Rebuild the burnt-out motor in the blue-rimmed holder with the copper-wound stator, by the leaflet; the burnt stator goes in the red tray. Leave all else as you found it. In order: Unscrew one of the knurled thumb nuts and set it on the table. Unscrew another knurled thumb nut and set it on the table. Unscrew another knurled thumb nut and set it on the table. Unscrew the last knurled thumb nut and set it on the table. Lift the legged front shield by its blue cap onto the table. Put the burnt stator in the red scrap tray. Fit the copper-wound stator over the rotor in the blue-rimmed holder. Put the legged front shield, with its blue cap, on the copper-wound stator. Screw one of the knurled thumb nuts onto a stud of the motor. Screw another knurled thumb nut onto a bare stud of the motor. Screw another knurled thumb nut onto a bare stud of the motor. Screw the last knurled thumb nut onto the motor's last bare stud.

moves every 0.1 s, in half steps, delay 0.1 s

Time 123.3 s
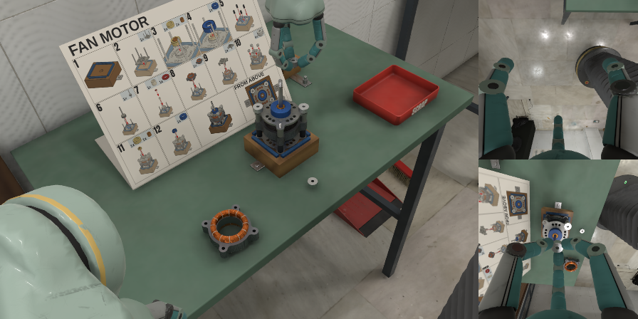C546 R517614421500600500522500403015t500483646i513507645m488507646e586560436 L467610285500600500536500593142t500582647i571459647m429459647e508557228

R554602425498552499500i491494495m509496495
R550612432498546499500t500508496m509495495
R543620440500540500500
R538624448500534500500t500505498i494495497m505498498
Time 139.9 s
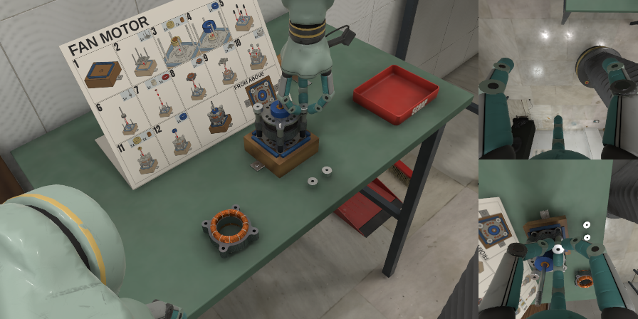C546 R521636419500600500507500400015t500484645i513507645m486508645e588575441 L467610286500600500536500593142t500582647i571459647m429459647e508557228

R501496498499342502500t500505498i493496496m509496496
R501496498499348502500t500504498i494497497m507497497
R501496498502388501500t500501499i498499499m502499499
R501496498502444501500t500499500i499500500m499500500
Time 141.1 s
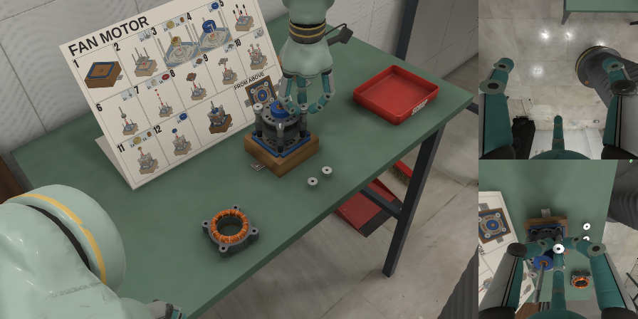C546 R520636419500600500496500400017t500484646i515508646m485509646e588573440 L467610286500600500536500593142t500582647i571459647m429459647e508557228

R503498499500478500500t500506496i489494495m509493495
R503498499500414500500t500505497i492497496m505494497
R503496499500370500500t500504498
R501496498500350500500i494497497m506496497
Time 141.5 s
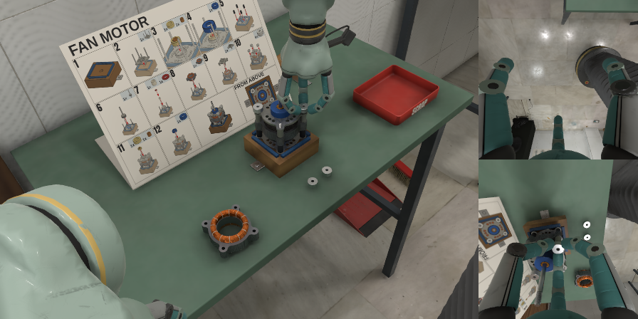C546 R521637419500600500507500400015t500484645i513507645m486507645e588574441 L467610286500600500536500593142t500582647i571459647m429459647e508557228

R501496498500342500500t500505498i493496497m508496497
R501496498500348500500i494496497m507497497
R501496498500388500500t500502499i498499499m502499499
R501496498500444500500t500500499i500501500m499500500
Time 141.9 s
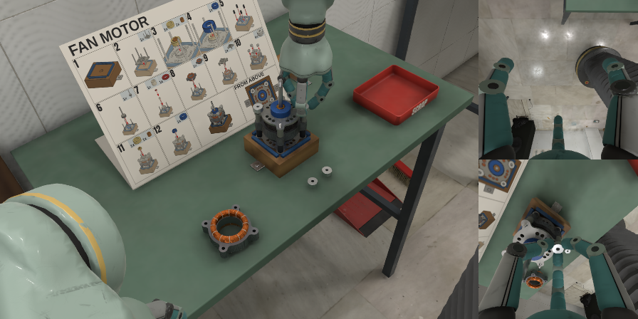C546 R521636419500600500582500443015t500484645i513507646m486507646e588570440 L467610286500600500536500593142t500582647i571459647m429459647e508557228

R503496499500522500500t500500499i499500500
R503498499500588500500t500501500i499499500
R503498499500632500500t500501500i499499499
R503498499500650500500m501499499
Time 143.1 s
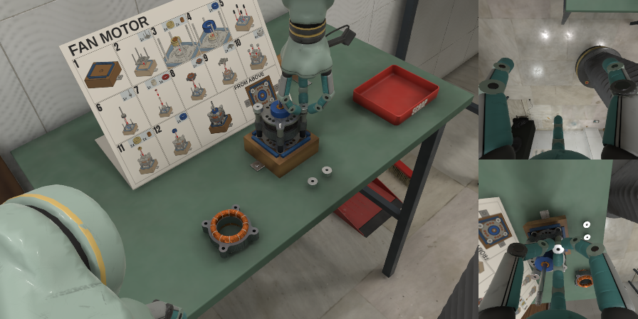C546 R521636419500600500506500400015t500485645i513506646m486507646e588575441 L467610286500600500536500593142t500582647i571459647m429459647e508557228

R501498498500342500500t500504498i492496496m509497496
R501498498500348500500i494497497m507497497
R501498498500388500500t500501500i498499499m502499499
R501496498500444500500t500499500i500501500m499500500
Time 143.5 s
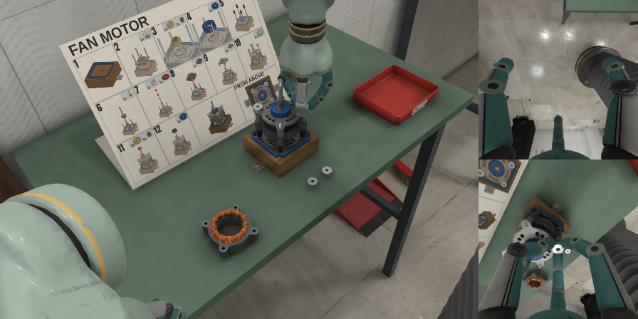C546 R521636419500600500578500438015t500485645i514506646m486508646e588572440 L467610286500600500536500593142t500582647i571459647m429459647e508557228

R501498498500522500500e495498497
R503498499500586500500
R503498499500630500500
R503498499500650500500
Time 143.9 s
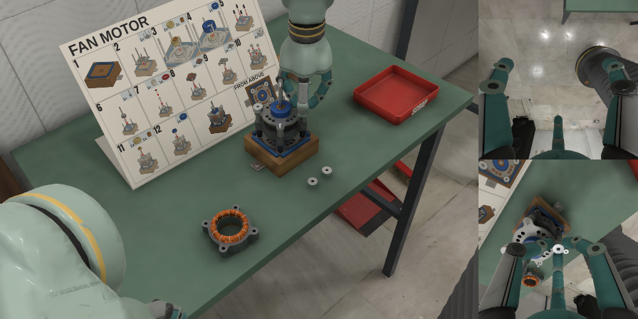C546 R521636419500600500564500423018t500483645i515507646m485508646e588571440 L467610286500600500536500593142t500582647i571459647m429459647e508557228

R503498499500658500500
R503498499500652500500t500499501m501500500
R502498497500612500500t500502500i494498498m506498498
R501496498500556500500t500506498i489496495m510495495
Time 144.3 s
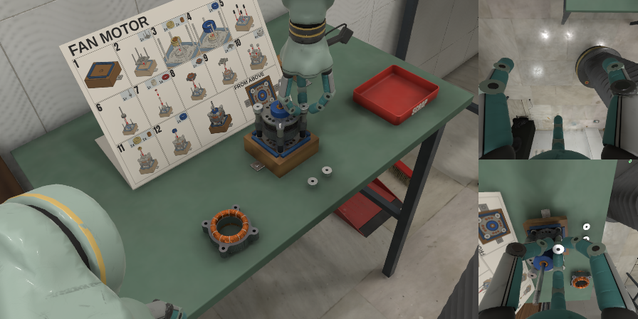C546 R521636419500600500496500400018t500483646i515507646m485509646e588574440 L467610286500600500536500593142t500582647i571459647m429459647e508557228

R501498498500478500500t500508497i487494494m511493494
R502496501500414500500t500504498i492497496m506494496
R503496499500370500500
R502496501500350500500t500504498i492495496m507495497
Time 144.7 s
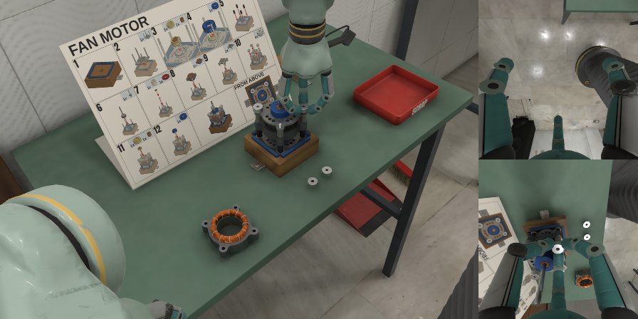C546 R521636419500600500506500400015t500484646i513507646m486508646e588574440 L467610286500600500536500593142t500582647i571459647m429459647e508557228

R500496500499350502500t500506497i492494495m510495495
R500496500499362502500i491493495m511495495
R501496498501400503500i491493494
R501496498
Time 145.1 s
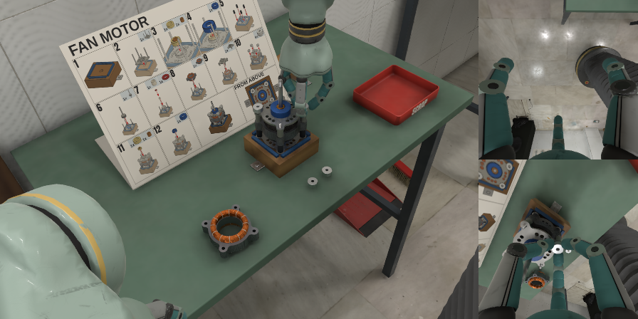C546 R521636419500600499579500439014t500484645i513507646m487508646e588571440 L467610286500600500536500593142t500582647i571459647m429459647e508557228

Rt500506497
hold
R501496498500498500500
hold
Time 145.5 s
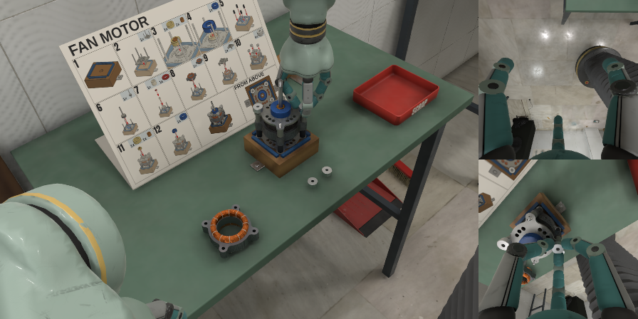C546 R521636419500600500585500448014t500484645i513507645m487508646e588571440 L467610286500600500536500593142t500582647i571459647m429459647e508557228

hold
Rt500505498i493494496m507496496
R501496498500508500500t500502499i498498499m503498499
R501496498500544500500t500499500i500501500m499500500
R501496498500584500500
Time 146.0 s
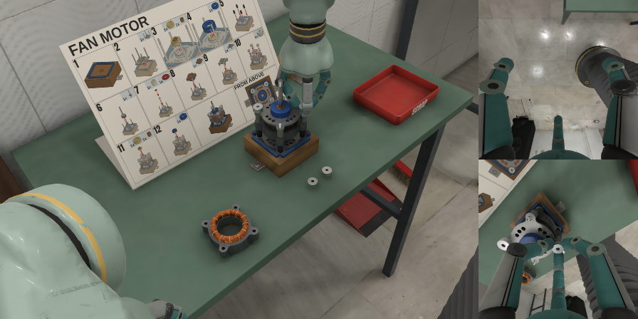C546 R521636419500600500584500446016t500484645i514507646m487509646e588570440 L467610286500600500536500593142t500582647i571459647m429459647e508557228

R503498499500620500500i499500500m500499500
R503498499500642500500t500501500
R503498499500654500500i498499499
R503498499500650500500t500502501i500501500m499500500e496514500
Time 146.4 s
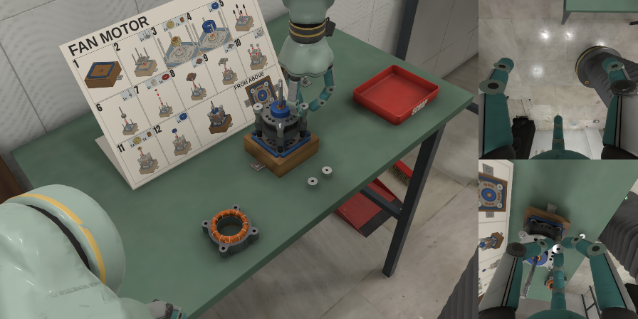C546 R520636419499600500526500403017t500483645i515507646m486509646e588573441 L467610286500600500536500593142t500582647i571459647m429459647e508557228

R503498499498612499500t500503501
R503498499498556499500t500501499i496499498m504497498
R501498498500478500500t500504497i491495496m508494496
R501498498500414500500t500505497i491496496m507493496
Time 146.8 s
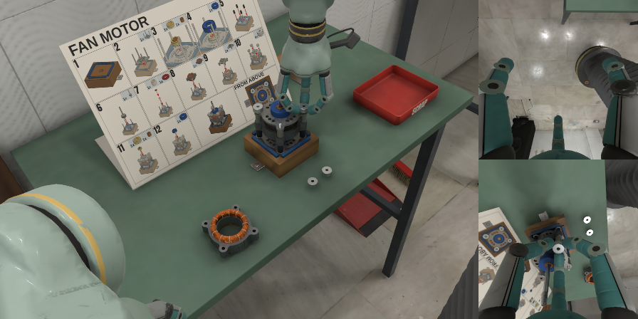C546 R521636419500600499481499402016t500484646i514507646m487510646e588574441 L467610286500600500536500593142t500582647i571459647m429459647e508557228

R501498498502370501500
R503496499502350501500i493496497m507496497
R503496499502342501500t500506497i493495496m509496496
R503496499500348500500t500505498i494496497m507497497
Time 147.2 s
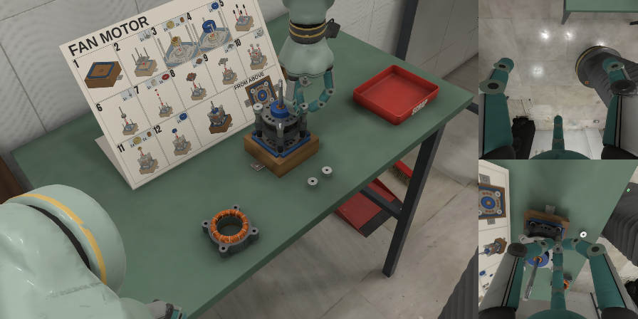C546 R521636419500600500556500417015t500484646i513507646m486507646e588571440 L467610286500600500536500593142t500582647i571459647m429459647e508557228

R501496498500388500500t500502499i498499499m502499499
R503498499500444500500t500499500i501501500m499500500
R503498499500522500500
R503498499500586500500
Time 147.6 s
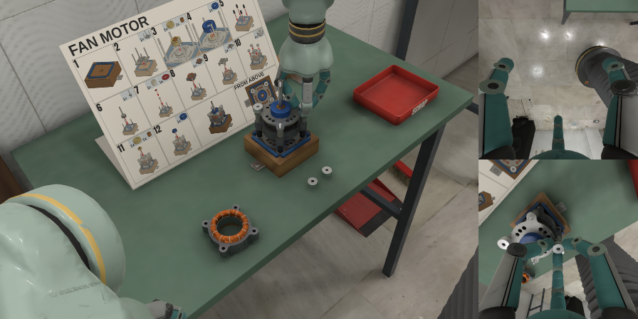C546 R520636419500600500585500447018t500483646i514509646m485507646e588570440 L467610286500600500536500593142t500582647i571459647m429459647e508557228

R503498499500630500500
R503498499500650500500
R501498498500658500500t500501500i499500500
R501498498500652500500t500502501i501501501m499501501
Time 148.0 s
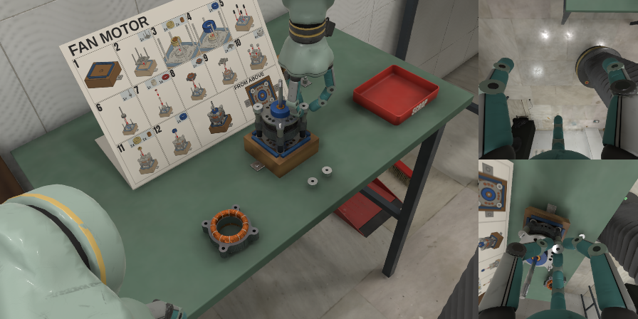C546 R521636419500600500526500403018t500483646i514509646m485508646e588573440 L467610286500600500536500593142t500582647i571459647m429459647e508557228

R503498499500612500500t500503501
R503496499500556500500t500501499i497498499m503499499
R503498499500478500500t500504497i492495496m507495496
R503498499500414500500t500507496i489494494m510492494
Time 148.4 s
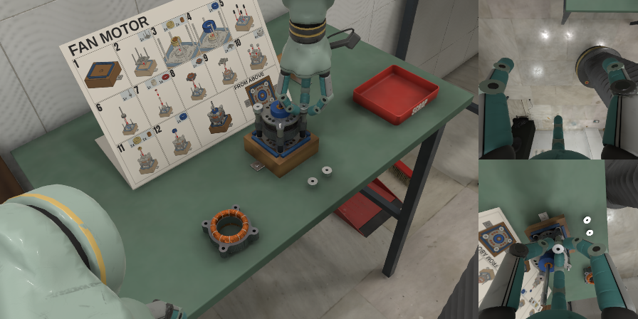C546 R521636419500600500484500401016t500484646i514508646m487509646e588575441 L467610286500600500536500593142t500582647i571459647m429459647e508557228

R501496498500370500500t500504498i494496497m507495497
R501496498500350500500
R500496500500342500500t500505497i494495496m508496496
R503496499499348502500t500504498i494496497m506497497
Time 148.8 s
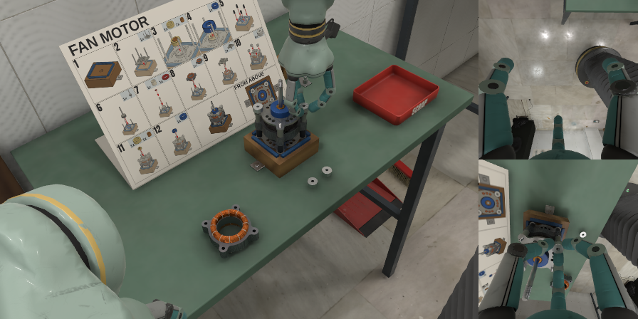C546 R521636419500600500546500411015t500484646i513508646m487508646e588573440 L467610286500600500536500593142t500582647i571459647m429459647e508557228

R503496499499388502500t500502499i498499499m502499499
R501496498499444502500t500499500i500501500m499500500
R501496498502522501500
R501498498500586500500
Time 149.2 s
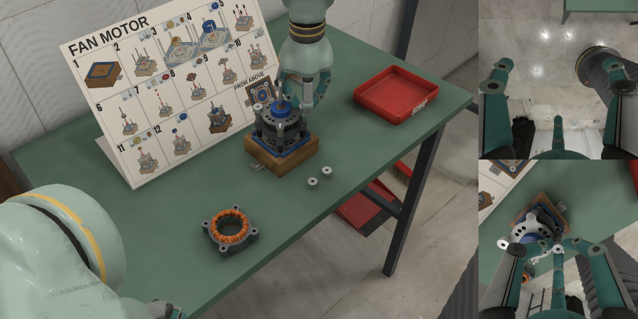C546 R521636419500600499586500449017t500483646i514509646m486509646e588571440 L467610286500600500536500593142t500582647i571459647m429459647e508557228

R503498499500630500500e496512500
R503498499500650500500
R503498499500658500500
R503498499500652500500t500499501i500499500
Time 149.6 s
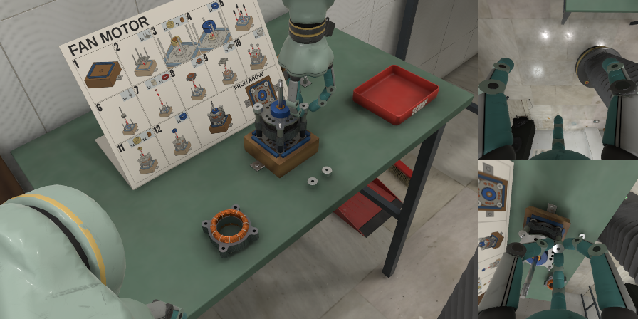C546 R520636419500600500536500407018t500483645i514509646m486509646e588572440 L467610286500600500536500593142t500582647i571459647m429459647e508557228

R503498499500612500500t500502499i495497498m505497498
R503498499500556500500t500506497i491494495m509494495
R503498499500478500500t500508496i489494494m511492494
R503496499500414500500t500504499i494497497m506495497
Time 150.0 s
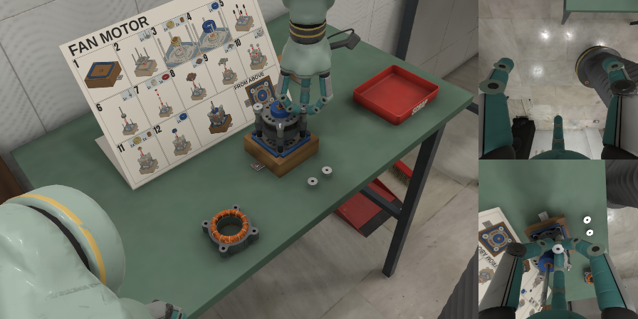C546 R520636419499600500481500402015t500484645i513507645m487509645e588574441 L467610286500600500536500593142t500582647i571459647m429459647e508557228

R503496499500370500500
R502496501500350500500
R502496501500342500500t500505498i494495497m508495496
R500496500500348500500t500504498i495496497m507496497
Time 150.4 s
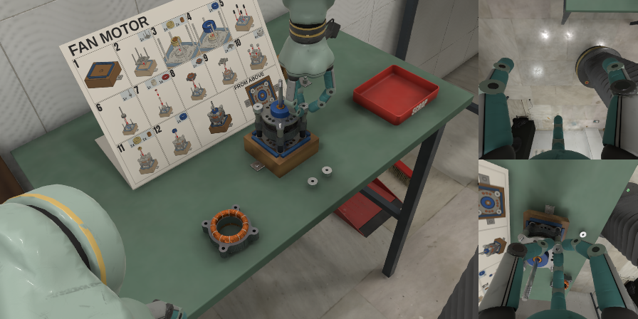C546 R521636419500600499546500411015t500484646i512508645m487508646e588572440 L467610286500600500536500593142t500582647i571459647m429459647e508557228

R501496498502388501500t500501499i498498499m502499499
R501498498502444501500t500499500i501500500m499500500
R503496499500522500500
R503498499500586500500i500499500
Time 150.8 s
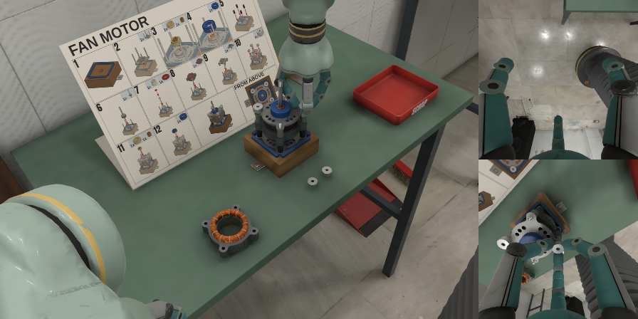C546 R521636419500600500586500449017t500483645i513509646m486508646e588570440 L467610286500600500536500593142t500582647i571459647m429459647e508557228

R503498499500630500500m501500500
R503498499500650500500t500501500
R503498499500658500500i498500499
R503498499500652500500t500498501i501501501m499500501
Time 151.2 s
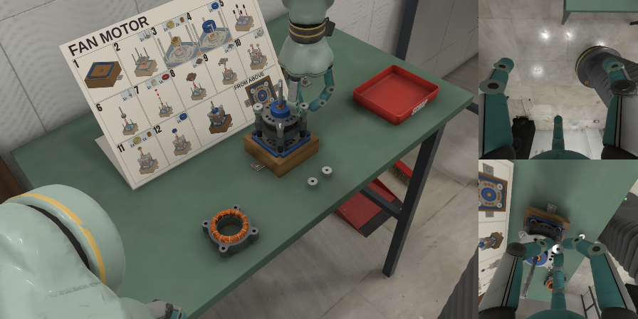C546 R521636419500600500536500407018t500483646i514508646m486509646e588572440 L467610286500600500536500593142t500582647i571459647m429459647e508557228

R501498498500612500500t500501499i497498498m503497498
R501498498500556500500t500505497i492495496m508494495e497502498
R503498499500478500500t500509496i489493494m512492493
R503496499500414500500m510492495
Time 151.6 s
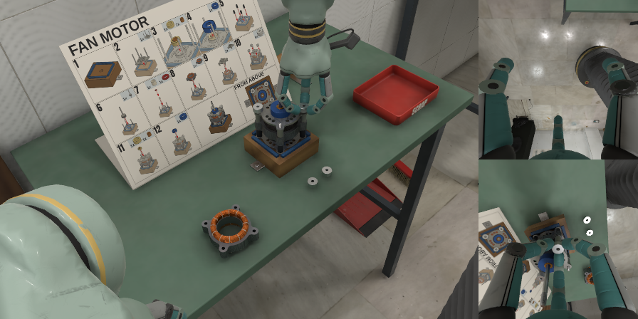C546 R521636419500600500481500402015t500484645i513507645m487509645e588575441 L467610286500600500536500593142t500582647i571459647m429459647e508557228

R503496499500370500500t500507497i490495495m510493495
R503496499500350500500t500504499i494497498m507497497
R503496499499342502500t500505498i493495497m509496496
R503496499499348502500t500504498i494496497m507497497
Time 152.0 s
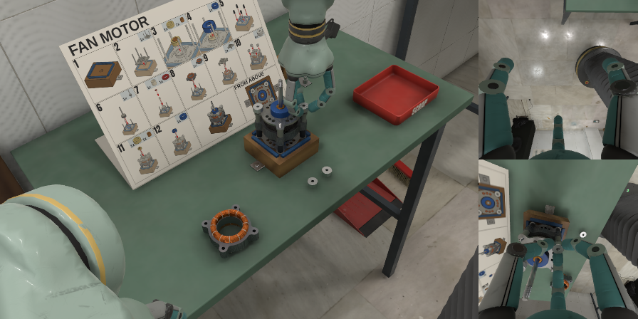C546 R521636419500600500556500417015t500484645i513508646m486507646e588571440 L467610286500600500536500593142t500582647i571459647m429459647e508557228

R503496499500388500500t500502499i498499499m502499499
R501498498502444501500t500500499i500500499m500499500
R501498498500522500500t500501500m501500500
R501498498500586500500t500501500
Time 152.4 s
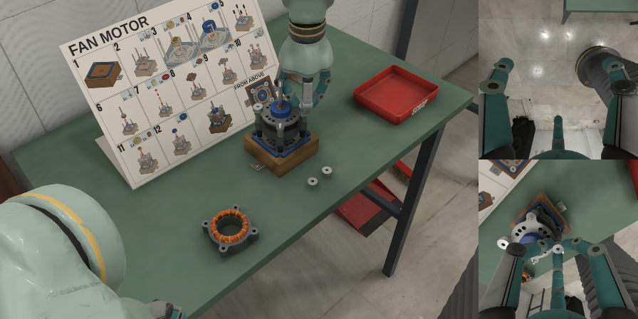C546 R521636419500600500586500449017t500483645i513509646m485507646e588570440 L467610286500600500536500593142t500582647i571459647m429459647e508557228

R503498499500630500500
R503498499500650500500
R503498499500658500500t500501499i497500499
R503496499500652500500t500499500i500501500
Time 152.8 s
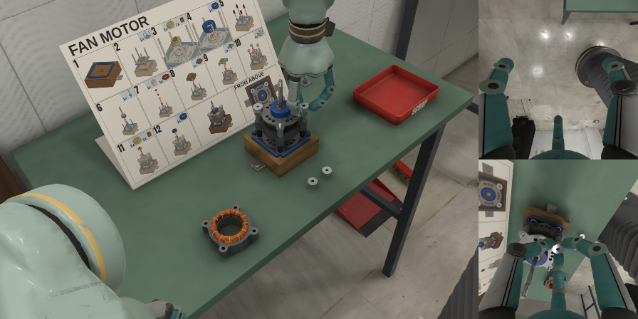C546 R521636419500600500536500407017t500483646i514508645m486509646e588572440 L467610286500600500536500593142t500582647i571459647m429459647e508557228

R503498499500612500500t500503499i497498499m505495497
R503498499500556500500t500507497i492495496m510492494
R503498499500478500500t500509497i490494495m511492494
R503496499500414500500t500505498i494498497m506495496
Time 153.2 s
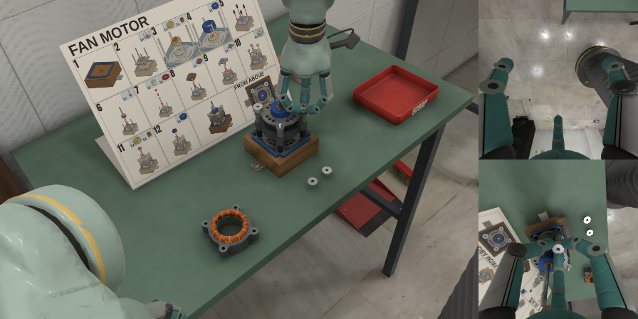C546 R521636419500600500482500402015t500484645i514506645m487508646e588575441 L467610286500600500536500593142t500582647i571459647m429459647e508557228

R503496499500370500500m507495497
R501496498500350500500
R501496498500350500500t500505498i494496497m509495496
R501498498500362500500t500506497i493494496m511495494
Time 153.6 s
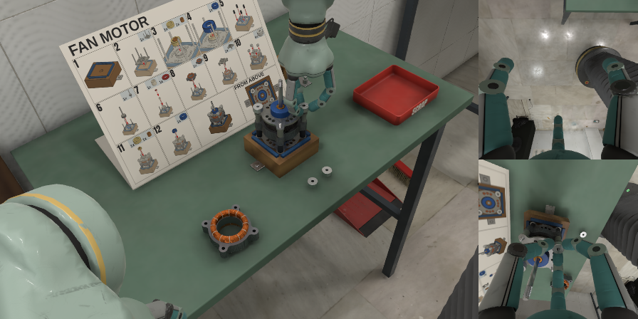C546 R521636419500600500546500411015t500484645i513508645m486507646e588573440 L467610286500600500536500593142t500582647i571459647m429459647e508557228

R503498499500402500500t500507497i492494496m512494494
R503498499499444502500
Rt500506497i493496496m509495495
Rt500504498i495497497m507497496
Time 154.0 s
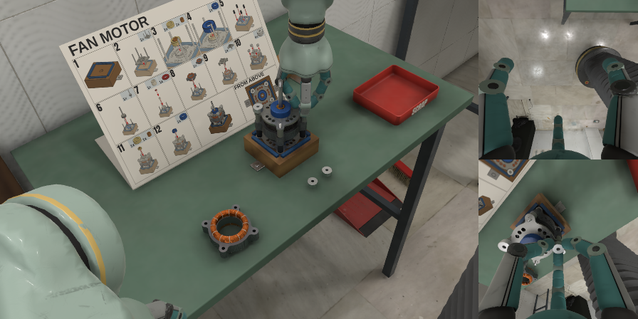C546 R520636419500600499585500447014t500484645i513507645m487507646e588571440 L467610286500600500536500593142t500582647i571459647m429459647e508557228

hold
hold
Rt500504499i496497499m506497498
R503496499500508500500t500501499i499499499m502499499
R503496499500542500500t500499500i500500499m499500500
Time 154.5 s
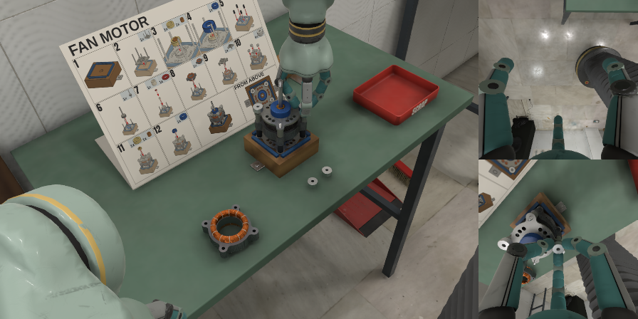C546 R520636419500600499585500447016t500484646i514507645m486508646e588571440 L467610286500600500536500593142t500582647i571459647m429459647e508557228

R503498499501582498500t500500499i500500499m500500499e490506496
R503498499501620498500t500501500i499500500m501499500
R501498498500642500500m501499500
R501498498500654500500t500499501i500502501
